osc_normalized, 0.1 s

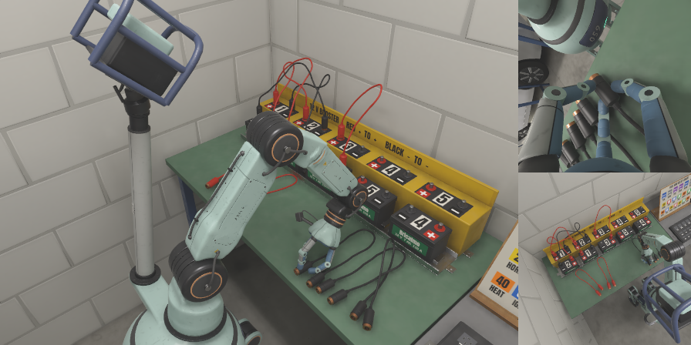R 263 -70 18, -65 1 -76, 76 0 -65, 26, tips 0 -24 147, 18 9 146, -17 8 145. Base. Camera -265 -626 949, 45 65 -61, 80 -60 -5

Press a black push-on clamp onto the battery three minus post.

[0.013, 0.008, 0.064, -0.003, -0.037, 0.000, 0.88, 0.000, 0.000, 0.000, 0.000, 0.000, 0.000, 0.000, 0.000, 0.000, 0.000, 0.000, 0.000]
